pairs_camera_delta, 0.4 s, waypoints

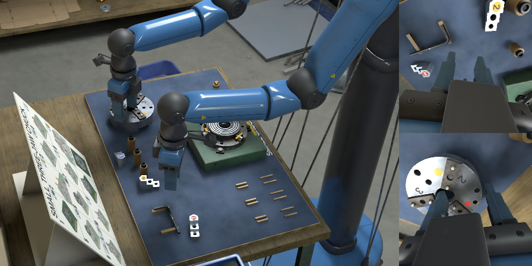R -206 -63 1850, -4 75 66, -42 59 -69, 61. L -66 113 1627, -4 75 66, 16 -65 74, 33. Base. Camera 1250, 4 -75 -66

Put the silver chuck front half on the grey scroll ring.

R: position x=-1 y=+13 z=+11 | L: rotation rx=+0.1 ry=-0.1 rz=+0.0 | base forward=+0 left=+0 turn_left=+0.0
